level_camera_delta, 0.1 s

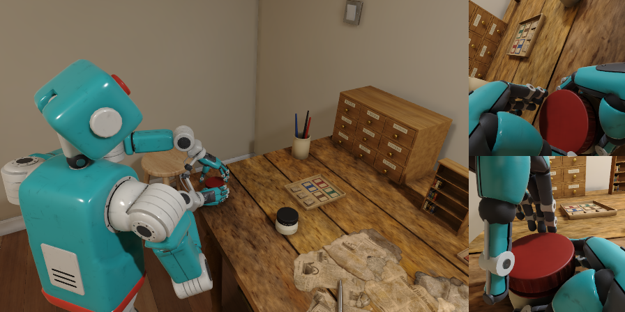R -64 621 781, 7 48 88, 99 -13 -1, 52, tips 8 1 82, 15 62 83, 5 64 83, -7 63 81, -18 59 72. L -66 585 781, -1 100 0, -100 -1 -6, 63, tips 11 8 81, 14 -69 82, 3 -69 83, -8 -70 81, -19 -68 68. Camera 1403, 0 54 84, 100 1 0

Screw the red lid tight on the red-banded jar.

R500501500500500500485t499525497i499486500m499492500r499496500l500500501 L500465500500500500500t500500500i500501500m500499500r500500500l500499500
